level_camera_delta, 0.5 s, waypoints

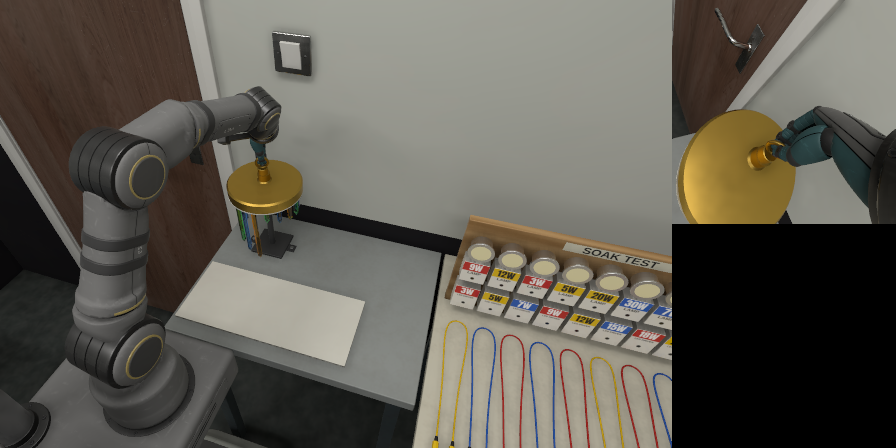R -165 566 800, 0 100 0, -15 0 99, 0, tips 13 38 103, 19 43 104, 7 44 104. Base. Camera 847, 1 69 72, 100 -1 0

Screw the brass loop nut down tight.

R499499500500553500500t506534476i496484491m496482489 B500500500
